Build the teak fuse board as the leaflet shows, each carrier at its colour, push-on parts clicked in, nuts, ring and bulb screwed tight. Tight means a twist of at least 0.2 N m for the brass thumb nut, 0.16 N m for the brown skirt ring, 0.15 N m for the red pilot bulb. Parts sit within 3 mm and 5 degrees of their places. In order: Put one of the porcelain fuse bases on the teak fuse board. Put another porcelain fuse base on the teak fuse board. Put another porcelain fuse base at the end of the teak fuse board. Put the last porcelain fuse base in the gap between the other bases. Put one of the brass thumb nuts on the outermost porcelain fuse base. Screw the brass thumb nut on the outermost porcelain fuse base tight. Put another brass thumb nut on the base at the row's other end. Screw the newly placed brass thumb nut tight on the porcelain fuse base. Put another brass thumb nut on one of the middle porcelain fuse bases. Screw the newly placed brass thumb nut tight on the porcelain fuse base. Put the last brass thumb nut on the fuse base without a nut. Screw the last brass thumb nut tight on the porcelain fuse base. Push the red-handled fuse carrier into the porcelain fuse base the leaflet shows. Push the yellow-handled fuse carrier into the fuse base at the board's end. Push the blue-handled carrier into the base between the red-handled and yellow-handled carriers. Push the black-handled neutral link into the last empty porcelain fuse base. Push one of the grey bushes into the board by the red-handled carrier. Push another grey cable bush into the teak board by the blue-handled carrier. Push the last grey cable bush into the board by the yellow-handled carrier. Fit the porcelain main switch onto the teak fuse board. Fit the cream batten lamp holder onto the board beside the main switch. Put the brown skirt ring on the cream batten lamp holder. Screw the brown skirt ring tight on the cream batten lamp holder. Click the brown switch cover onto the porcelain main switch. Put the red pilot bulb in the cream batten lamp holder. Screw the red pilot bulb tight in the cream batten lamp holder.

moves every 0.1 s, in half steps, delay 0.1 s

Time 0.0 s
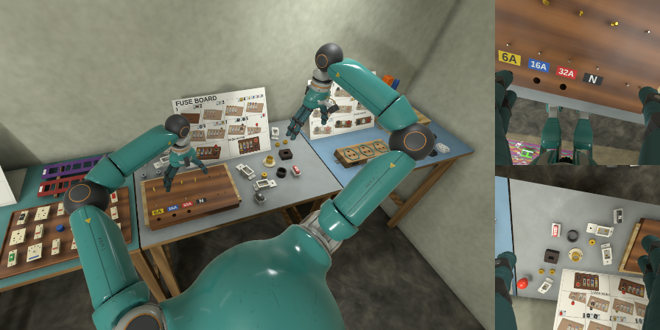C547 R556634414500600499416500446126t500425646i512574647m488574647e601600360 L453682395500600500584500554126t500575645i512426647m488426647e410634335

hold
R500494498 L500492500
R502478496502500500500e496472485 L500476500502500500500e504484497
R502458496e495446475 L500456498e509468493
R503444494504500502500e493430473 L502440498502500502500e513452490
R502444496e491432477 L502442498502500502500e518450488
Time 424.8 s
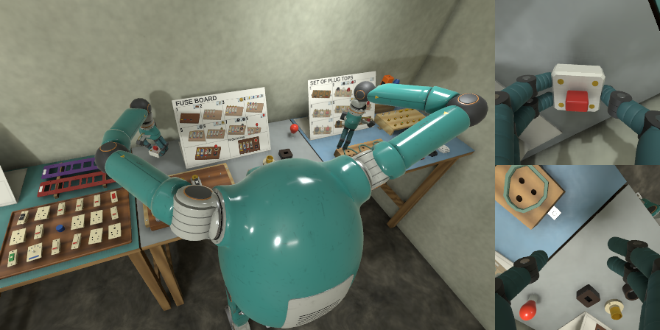C547 R610677450500600500463500407062t500460645i512539647m488540647e655597394 L407705451503600509407500536043t500530645i512470647m488470646e410639374

L570488402498532499500
L592478413498532499500
L607470429499534497500
L616462441499534497500
L619458448498534499500
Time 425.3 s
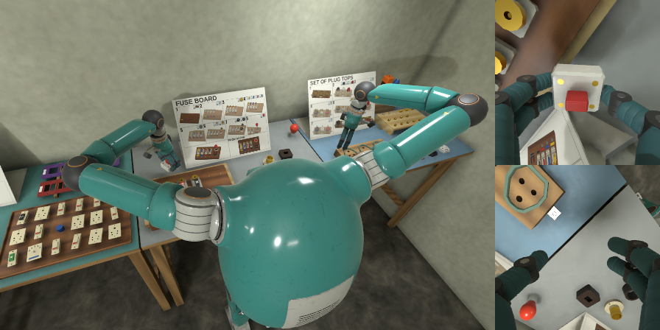C547 R610677450500600500463500407062t500460645i512539647m488540647e655597394 L430699428505600508422499562043t500530645i512470647m488470646e399634355

L622458454498534499500
L622460458498534499500
L624460459498534499500
L622472460498534499500e529492560
L615492462498532499500e534502564
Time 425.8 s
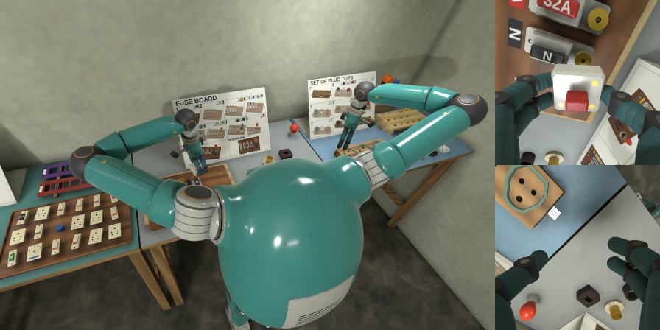C547 R610677450500600500463500407062t500460645i512539647m488540647e655598394 L465688414507600505447499585043t500530645i512470647m488470646e403630364

L598514466499528497500e534516557
L566536478499522497500
L536542490501516498500
L515534495500510500500
L505520498
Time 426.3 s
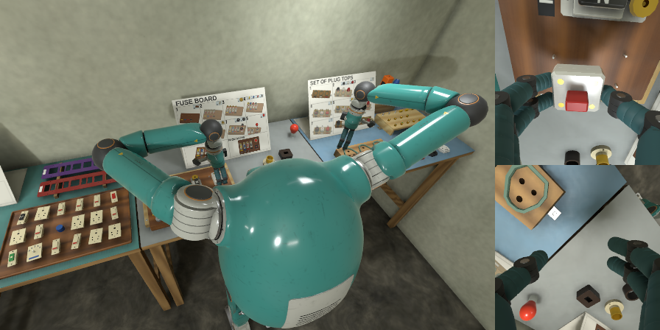C547 R610677450500600500463500407062t500460645i512539647m488540647e655597394 L481695409508600503463500593043t500530645i512470647m488470646e409635374

L500508500
L500502500
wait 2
B497500500
B487501500
B477501500
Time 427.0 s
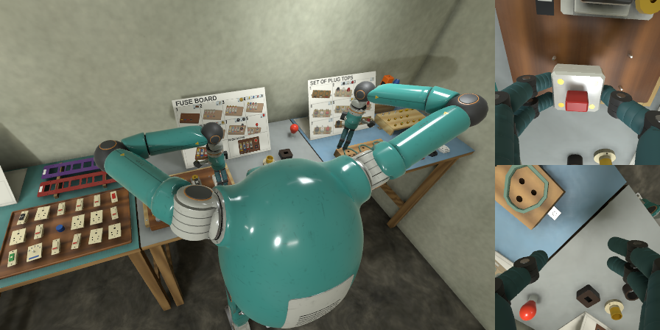C547 R610677450500600500463500407062t500460645i512539647m488540647e655597394 L481697409508600503464500593043t500530645i512470647m488470646e410637374

B476502500
B486501500
hold
hold
hold
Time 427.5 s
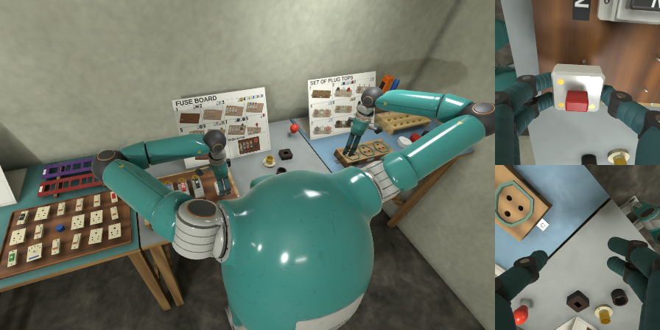C547 R612676441500600501463501407062t500460645i512539647m488540647e658597386 L484697399508600504464499593043t500530645i512470647m488470646e412637366

hold
hold
hold
hold
hold
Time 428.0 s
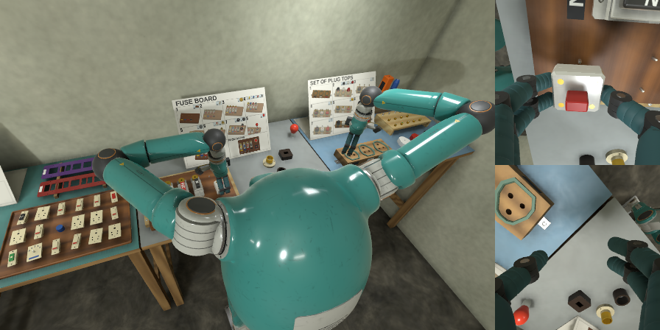C547 R612677442500600501463501407062t500460645i512539647m488540647e657597386 L484697401508600503464500593043t500530645i512470647m488470646e412637366

hold
L501512498500502500500t500466486m500528490
L501524498
L499524497500502500500
L500514500
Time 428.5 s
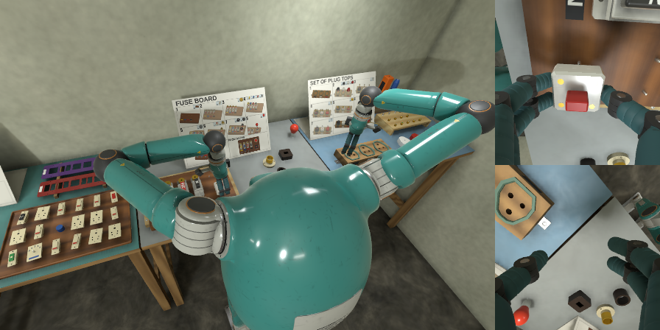C547 R612677442500600500463501407062t500460645i512539647m488540647e657597386 L484700401508600503465500594043t500530645i512470647m488470646e412639366

L500508500
hold
hold
hold
L502502501
L504504501
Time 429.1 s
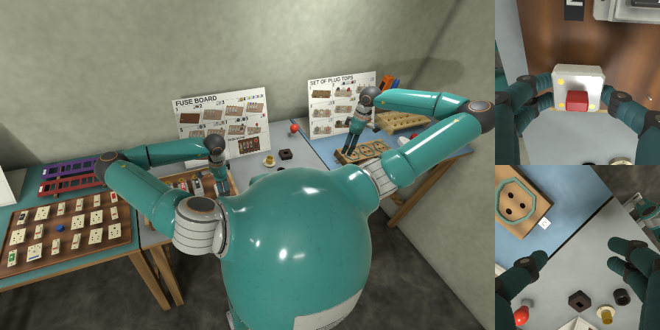C547 R612677442500600500463501407062t500460645i512539647m488540647e657597386 L484702401508600503465500594043t500530645i512470647m488470646e412640366

L506508502500502500500
L504510501
L502510501
L500510500
L500510500
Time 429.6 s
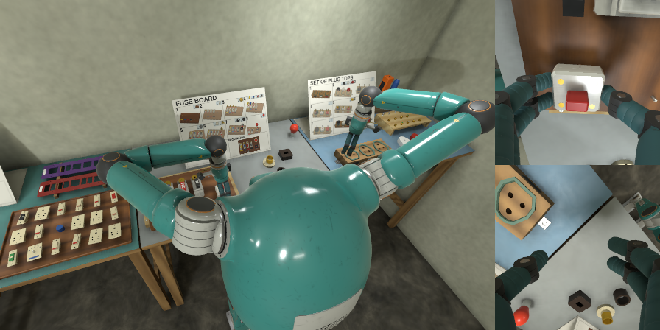C547 R612677442500600500463500407062t500460645i512539647m488540647e657597386 L485704401508600503466500594043t500530645i512470647m488470646e413641366

L499510502
L499514502
L500518500
L500522500
L500526500
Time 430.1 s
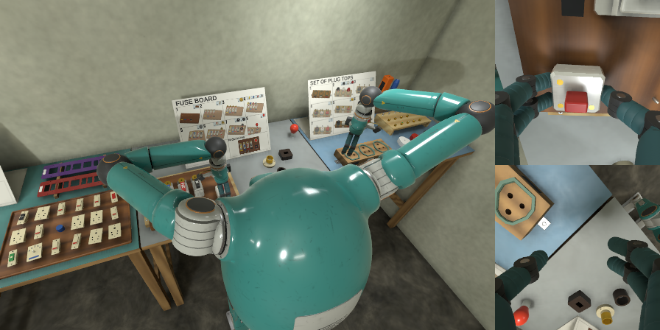C547 R612677442500600500463500407062t500460645i512539647m488540647e658598386 L485705401508600504466499594043t500530644i512470646m488470646e413642366

R499500502 L499500502
hold
hold
hold
L500502500
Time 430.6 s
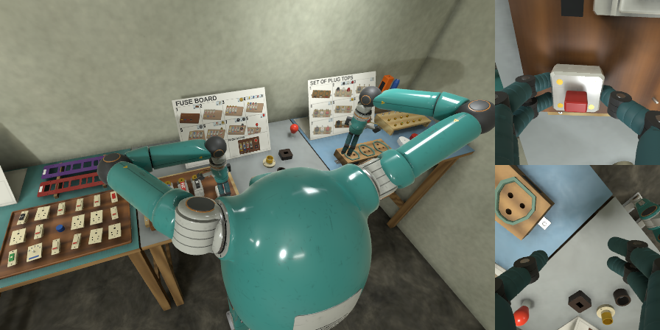C547 R612677442500600500463501407062t500460645i512539647m488540647e657597386 L485705401508600503466500594043t500530644i512469646m488469646e413642366

hold
L500500500t500466486i500529491m500528492
L500492500
L500484500
L500486500
hold
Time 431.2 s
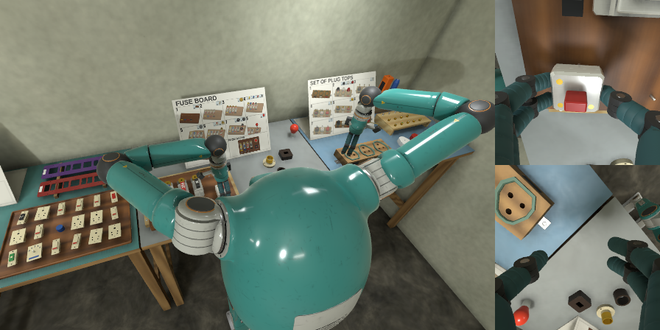C547 R612677442500600500463501407062t500460645i512539647m488540647e657597386 L485703401508600503466500594043t500529644i512469646m488469646e413641367

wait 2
L502502501
L505504504500498500500
L509506505
L507508503
L504508501
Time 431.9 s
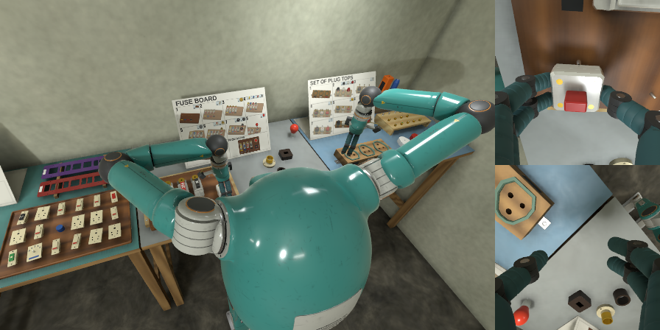C547 R612677442500600500463501407062t500460645i512539647m488540647e657597386 L486704402508600503465500594043t500529644i512469646m488469646e414642367

L500508500
L500510500
L500510500
L500514500
L500518500
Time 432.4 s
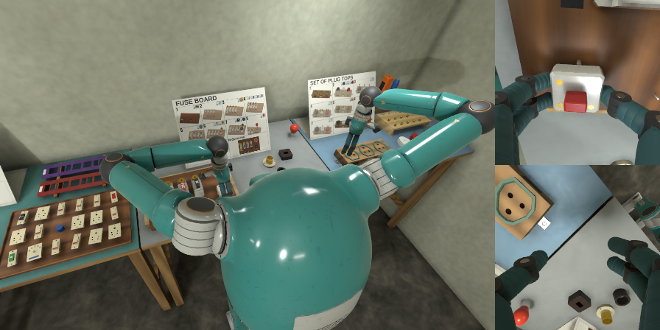C547 R612677442500600500463501407062t500460645i512539647m488540647e657597386 L486705402508600504465500594043t500529644i512469646m488469646e414643368

L500522500
L500526500
L500500500
hold
hold
hold
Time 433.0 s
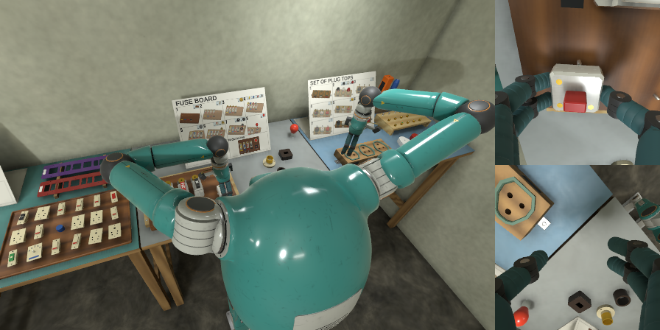C547 R612677442500600500463500407062t500460645i512539647m488540647e657597386 L486705402508600503465500594043t500529644i512469646m488469646e414643368

hold
hold
L500494500
L500486500
L500486500
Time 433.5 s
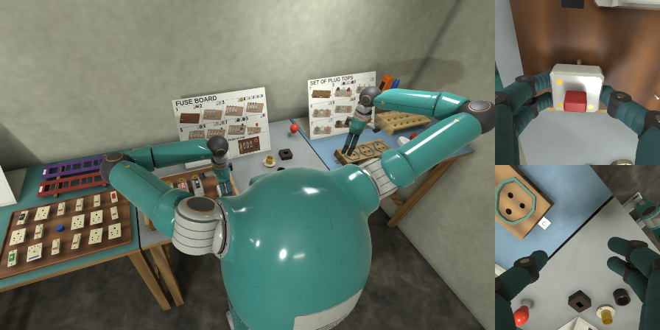C547 R612677442500600500463500407062t500460645i512539647m488540647e657597386 L486704402508600503465500594043t500529644i512469647m488469646e414643368

hold
hold
R500502500
hold
hold
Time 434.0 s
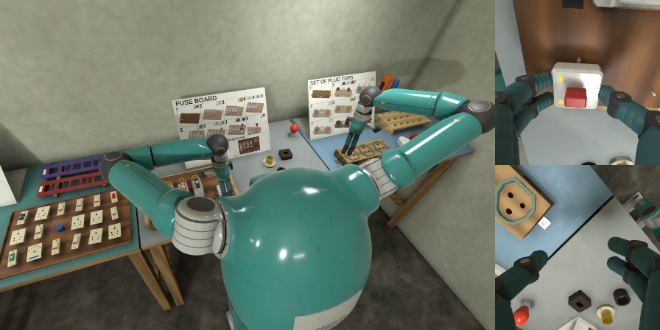C547 R612677442500600500463501407062t500460645i512539647m488540647e657597386 L486703402508600503465500594042t500528644i512469646m488470646e414642368

Lt500472488i500526491m500522493
L500506500498498499500t500472487i500528490m500520494
L502510501494498500500
L504514501489500500500m500519494
L506518500491500501500
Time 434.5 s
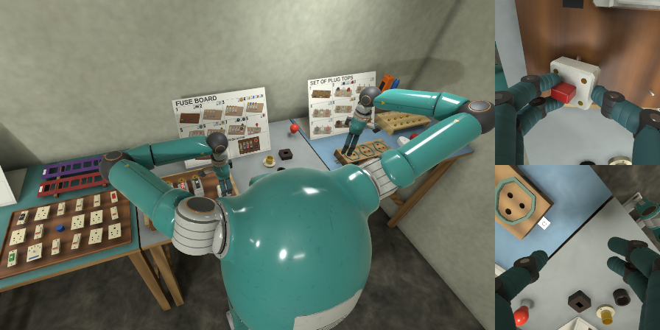C547 R612677442500600500463501407062t500460645i512539647m488540647e657597386 L486702402509600501465503593027t500521643i512474646m488480644e414641368

L505520498
L505524498i500527490m500520493
L505528498
L500500500500500500500
hold
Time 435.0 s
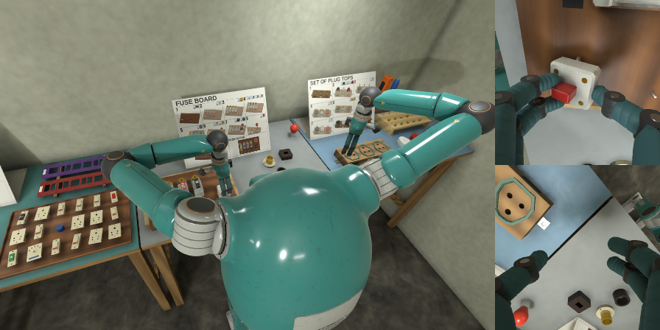C547 R612677442500600500463500407062t500460645i512539647m488540647e658598386 L486703403509600497465506593028t500522643i512474646m488480644e415642369

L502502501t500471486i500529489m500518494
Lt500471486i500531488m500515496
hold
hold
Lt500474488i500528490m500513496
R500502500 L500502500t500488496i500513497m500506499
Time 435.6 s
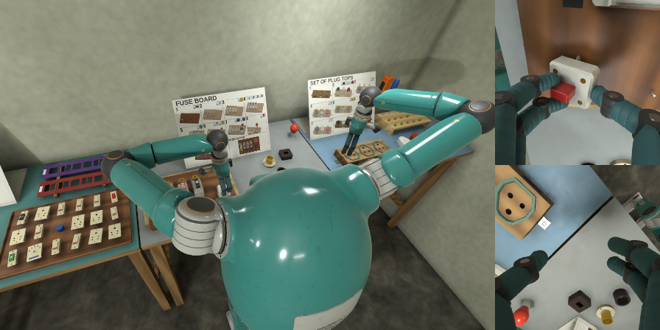C547 R612677442500600500463501407062t500460645i512539647m488540647e657597386 L486702403509600497465506593025t500521643i512473647m488484643e415641369

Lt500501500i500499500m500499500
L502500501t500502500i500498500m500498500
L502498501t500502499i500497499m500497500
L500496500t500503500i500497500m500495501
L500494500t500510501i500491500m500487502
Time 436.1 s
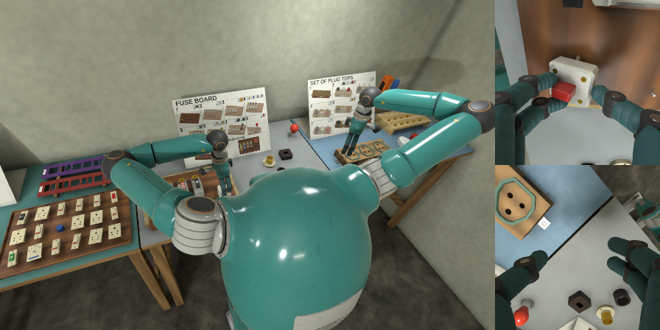C547 R612677442500600500463501407062t500460645i512539647m488540647e657597386 L486702403509600497465506593029t500523643i512471647m488483643e415641369

L500492500t500517502i500486500m500480503
L500486500t500516502m500481503
L500480500i500494500
L500476500t500505500m500493500
L500474500m500497500
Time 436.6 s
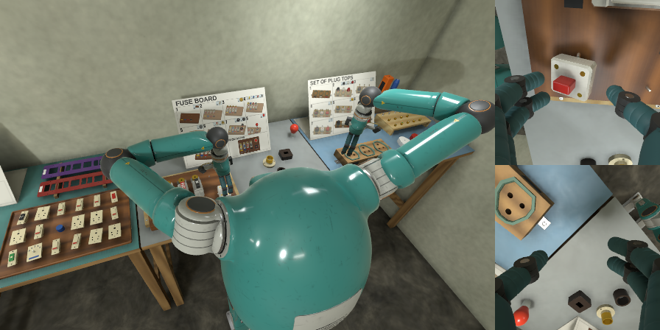C547 R612677442500600500463501407062t500460645i512539647m488540647e657597386 L486699403509600498465505593064t500541646i512458647m488461647e415639369

L500480500
L500488500m500499500
hold
hold
L500500500
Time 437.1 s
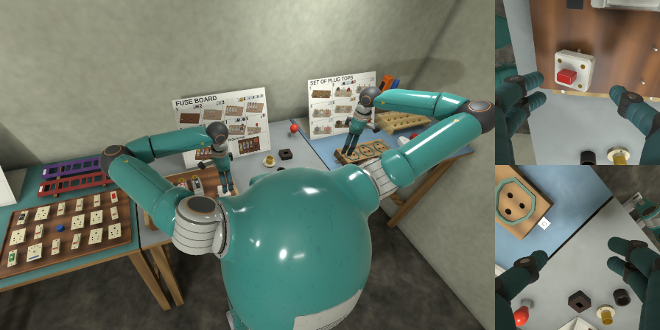C547 R612677442500600500463500407062t500460645i512539647m488540647e657597386 L486694403509600498465506593068t500543645i512457647m488458646e415637370

hold
Lt500496500i500504500m500504500
L501504498503500503500i500503500m500503500
L502506494509500505500t500487499i500510499m500510499
L503508493512502507500t500497500i500502500m500502500
L503508493514502509500t500502500
L503510491515502510500i500498500
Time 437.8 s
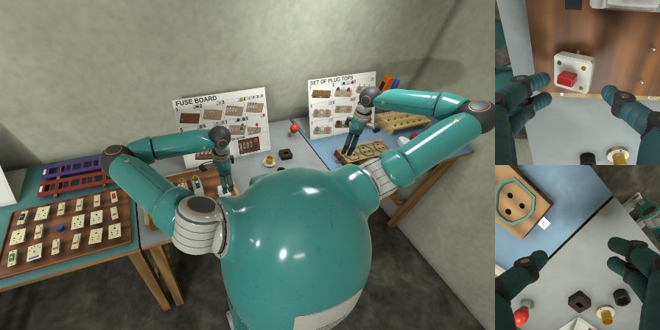C547 R612677442500600500463501407062t500460645i512539647m488540647e657597386 L487696402504600505466496594055t500536645i512463647m488464646e415637370

L503510491515502510500
L503510491515502510500m500499500
L503510493515502510500
L503510493514502509500
L503510493514502507500
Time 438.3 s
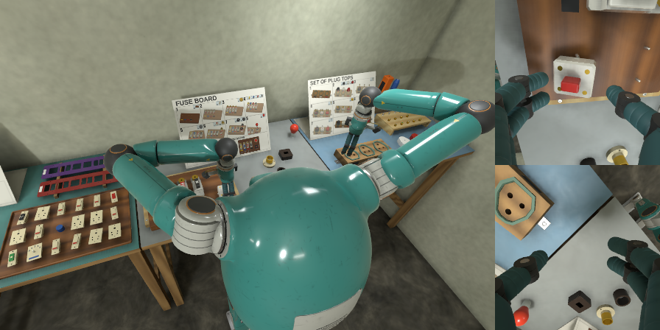C547 R612677442500600500463501407062t500460645i512539647m488540647e657597386 L487698400495598519468480593060t500539645i512462647m488462646e417639372

L502510494512502507500
L501512496509502505500
L501512498507500505500
L501512498507500505500
L501512496509502505500
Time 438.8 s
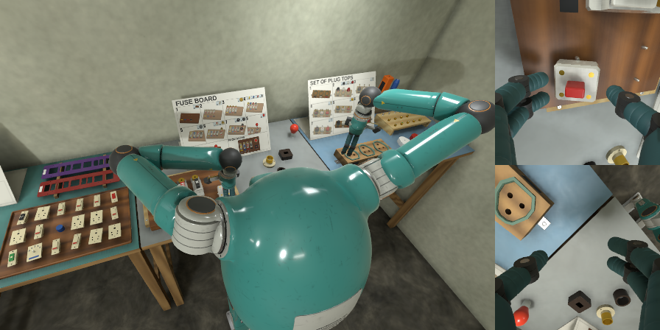C547 R612677442500600500463500407062t500460645i512539647m488540647e657597386 L487701399490595528471470591060t500539645i512462647m488462646e419641374

L503512499
L500512500
L499512504
L499510504e500500500
L499510504e500498500
